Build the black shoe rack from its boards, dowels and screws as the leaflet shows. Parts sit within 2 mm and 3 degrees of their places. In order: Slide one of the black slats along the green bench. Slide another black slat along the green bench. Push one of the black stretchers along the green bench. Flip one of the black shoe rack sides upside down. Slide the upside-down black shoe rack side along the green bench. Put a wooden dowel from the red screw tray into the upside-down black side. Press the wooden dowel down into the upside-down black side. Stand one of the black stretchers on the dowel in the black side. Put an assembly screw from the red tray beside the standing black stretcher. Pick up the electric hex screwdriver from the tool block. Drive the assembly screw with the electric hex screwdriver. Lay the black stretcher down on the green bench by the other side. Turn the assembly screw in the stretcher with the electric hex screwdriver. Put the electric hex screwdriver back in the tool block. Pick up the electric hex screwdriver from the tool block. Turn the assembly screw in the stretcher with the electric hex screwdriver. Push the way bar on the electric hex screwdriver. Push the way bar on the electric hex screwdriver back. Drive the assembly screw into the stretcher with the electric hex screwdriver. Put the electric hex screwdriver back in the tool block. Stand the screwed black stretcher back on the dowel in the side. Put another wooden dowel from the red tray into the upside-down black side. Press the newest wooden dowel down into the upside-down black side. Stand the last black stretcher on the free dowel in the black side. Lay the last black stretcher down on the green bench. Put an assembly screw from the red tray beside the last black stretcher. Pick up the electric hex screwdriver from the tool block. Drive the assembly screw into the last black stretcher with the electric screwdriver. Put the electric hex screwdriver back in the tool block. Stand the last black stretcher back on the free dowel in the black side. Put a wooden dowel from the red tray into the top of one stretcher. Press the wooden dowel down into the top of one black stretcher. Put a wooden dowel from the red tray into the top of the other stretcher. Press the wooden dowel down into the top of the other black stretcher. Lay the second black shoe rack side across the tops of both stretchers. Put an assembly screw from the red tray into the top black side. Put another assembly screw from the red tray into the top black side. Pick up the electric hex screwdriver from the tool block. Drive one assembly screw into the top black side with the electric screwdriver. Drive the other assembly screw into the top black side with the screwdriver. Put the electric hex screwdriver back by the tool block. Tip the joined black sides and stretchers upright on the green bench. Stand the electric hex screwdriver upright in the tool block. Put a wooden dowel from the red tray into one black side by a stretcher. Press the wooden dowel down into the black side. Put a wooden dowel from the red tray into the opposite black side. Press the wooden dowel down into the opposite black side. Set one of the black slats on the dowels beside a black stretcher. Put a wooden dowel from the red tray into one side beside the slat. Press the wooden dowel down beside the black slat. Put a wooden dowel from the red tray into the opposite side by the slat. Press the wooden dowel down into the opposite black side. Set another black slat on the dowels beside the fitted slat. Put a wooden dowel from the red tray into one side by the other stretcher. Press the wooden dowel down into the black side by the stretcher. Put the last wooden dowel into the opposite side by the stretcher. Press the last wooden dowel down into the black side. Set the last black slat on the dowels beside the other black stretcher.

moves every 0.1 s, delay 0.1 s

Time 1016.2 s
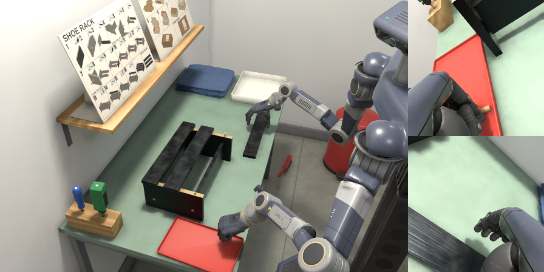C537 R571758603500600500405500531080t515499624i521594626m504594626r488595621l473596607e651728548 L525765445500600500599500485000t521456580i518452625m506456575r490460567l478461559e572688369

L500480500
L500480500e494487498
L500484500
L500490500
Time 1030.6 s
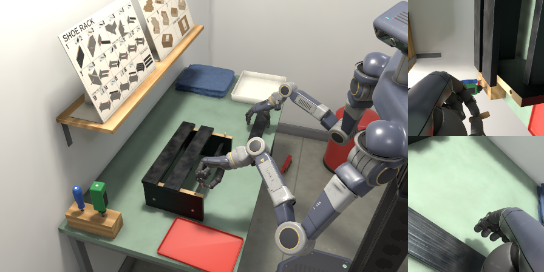C537 R571758604500600500405500531080t515499624i521594626m504594626r488595621l473596607e651728548 L499722465445563445574506433000t518464606i519446608m507456567r490458559l479459554e567712403

L492511509487504509500
L492516508489504507500
L493519507491503506500
L495518506493502505500
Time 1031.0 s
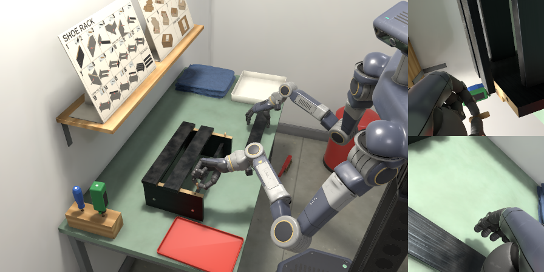C537 R571758604500600500405500531080t515499624i521594626m504594626r488595621l473596607e651728548 L495727469435545438570502428000t518464606i519446608m507456567r490458559l479459554e564711406

L496514504495501503500
L498507501498501502500
hold
hold
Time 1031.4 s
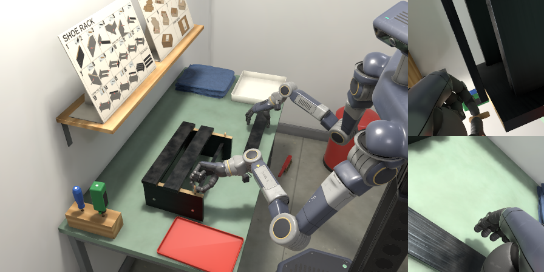C537 R571758604500600500405500531080t515499624i521594626m504594626r488595621l473596607e651728548 L493732471432538437568500427000t518464606i519446608m507456567r490458559l479459554e564711409

hold
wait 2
L501502499501500502500
L501504499503500504500e501500499
L501504499503500504500
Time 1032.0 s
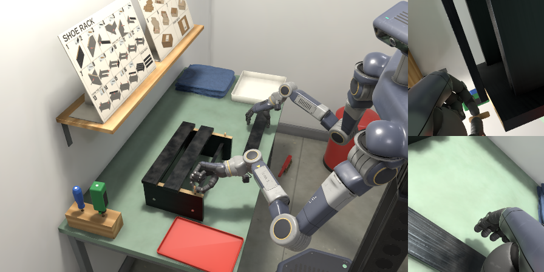C537 R571758604500600500405500531080t515499624i521594626m504594626r488595621l473596607e651728548 L493732471432538437568502427000t518464606i519446608m507456567r490458559l479459554e565712408

L501502500502500503500
L501501500
hold
hold
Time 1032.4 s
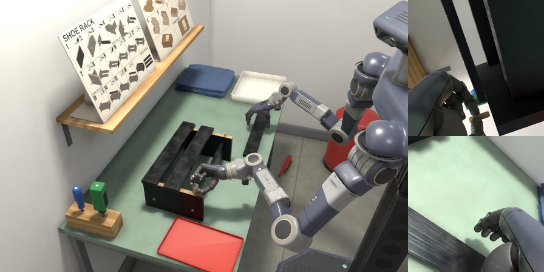C537 R571758604500600500405500531080t515499624i521594626m504594626r488595621l473596607e651728548 L493733471430537438568507427000t518464606i519446608m507456567r490458559l479459554e565712408

hold
L501500498
L501501498
L501502498500500501500
L500503499
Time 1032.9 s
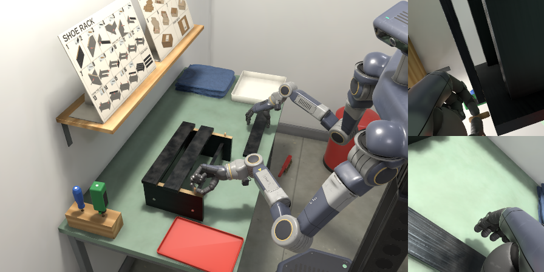C537 R571758604500600500405500531080t515499624i521594626m504594626r488595621l473596607e651728548 L493734471430536438568507427000t518464606i519446608m507456567r490458559l479459554e566712407

L500504499
L501504499
Lr500501501
Lt501497499i500504498
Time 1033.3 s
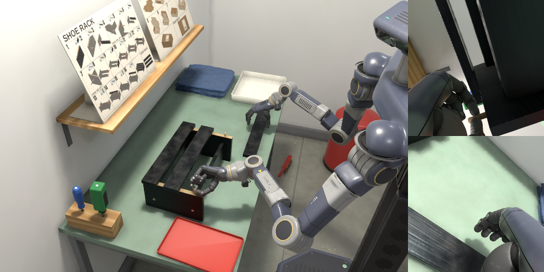C537 R571758604500600500405500531080t515499624i521594626m504594626r488595621l473596607e651728548 L493735471430536438568507427000t517464606i519446608m507456567r490458559l479459554e566712408

Lt501496499m500500499r500500499
Li501505497m500500498r500499498l500500499
Li501504498
Lt500499499i500501499m500500501r500500501
Lt500501500i500499500l500500501
Lt500503500i500498500
Lt500504500i499496500
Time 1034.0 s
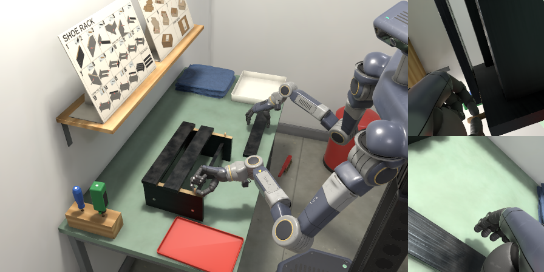C537 R571758604500600500405500531080t515499624i521594626m504594626r488595621l473596607e651728548 L493736471430536438568507427000t517464606i519446608m507456567r490458559l478459553e566712408

Lt500505501i499495500
Lt500503500i499493500m500501503r500501503l500500502
Lm500502504r500502503
Lm500500505r500502503
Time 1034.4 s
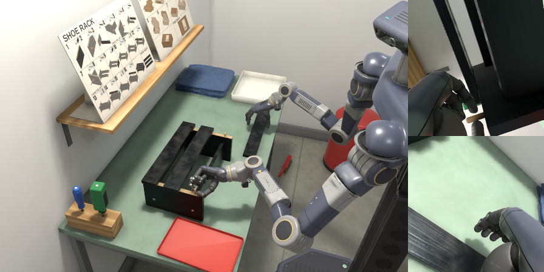C537 R571758604500600500405500531080t515499624i521594626m504594626r488595621l473596607e651728548 L493736471430536438568507427006t517469606i518440608m507456568r490459561l478459554e566713408

Lt501500500m499499504r500500502l500500502
Lr500500502
Lm500500502r500500502
Lr500500502l501500501
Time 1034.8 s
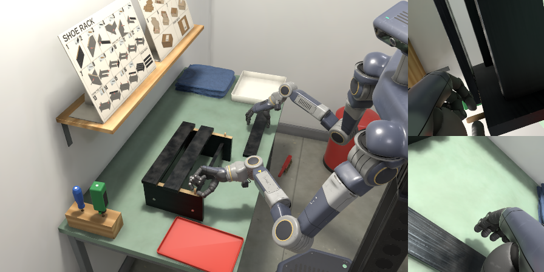C537 R571758604500600500405500531080t515499624i521594626m504594626r488595621l473596607e651728548 L493736471430536438568507427007t518469606i518437608m506456573r490460564l478459557e566713408

Lm500500501
hold
L501495499l500501501
L501491499
L501488499
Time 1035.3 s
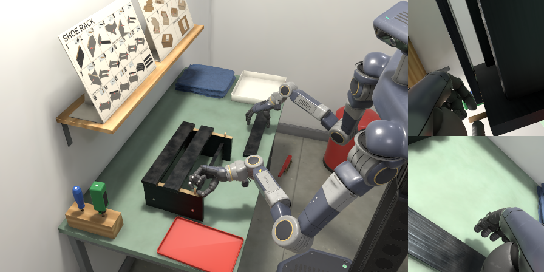C537 R571758604500600500405500531080t515499624i521594626m504594626r488595621l473596607e651728548 L493734471430536438568507427007t518469606i518437608m506456574r490460566l478460558e566712407

L501487498
L503490495499500500500l501501501
L505494492497501500500
L507498491495502499500
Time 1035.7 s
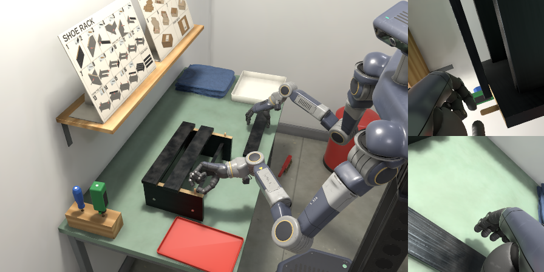C537 R571758604500600500405500531080t515499624i521594626m504594626r488595621l473596607e651728548 L494730469430535438568506427007t518469606i518437608m506456574r490460566l479461559e566712406

L507500490495501499500
L505500492496501500500
L503499494
L502499496499500500500
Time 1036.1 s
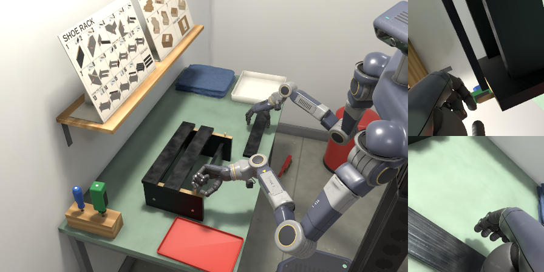C537 R571758604500600500405500531080t515499624i521594626m504594626r488595621l473596607e651728548 L496730466429532437566501425007t518469606i518437608m506456574r490460566l479461560e567712403

hold
hold
hold
L501501500
L500504499
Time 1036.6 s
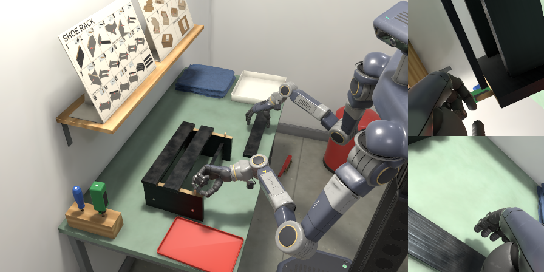C537 R571758604500600500405500531080t515499624i521594626m504594626r488595621l473596607e651728548 L496730466429531437566500425007t518469606i518437608m506456574r490460566l479461560e567712402

L500506499
L501506499
L501507499
L501508499
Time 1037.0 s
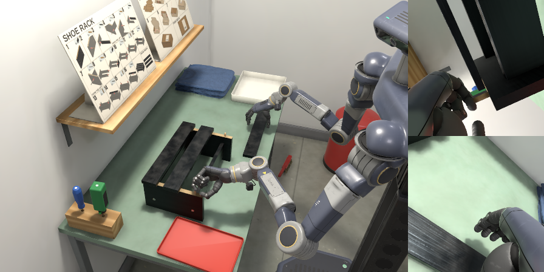C537 R571757604500600500405500531080t515499624i521594626m504594626r488595621l473596607e651728548 L496732465429531437566501425007t518469606i518437608m506456574r490460566l479461560e568712402

L501509500i500501499
L501509500
L501510500
L501511499i500501500
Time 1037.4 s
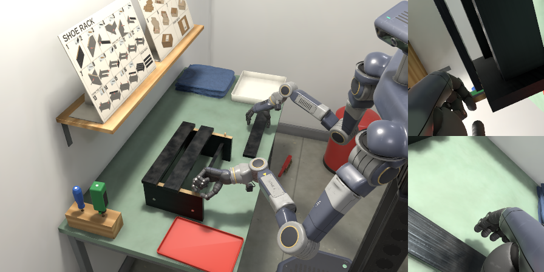C537 R571757604500600500405500531080t515499624i521594626m504594626r488595621l473596607e651727548 L496733465428531437566502425007t518469606i518437607m506456574r490460566l479461560e568713403

L501511500
L501511500
L501512500i500501501
hold
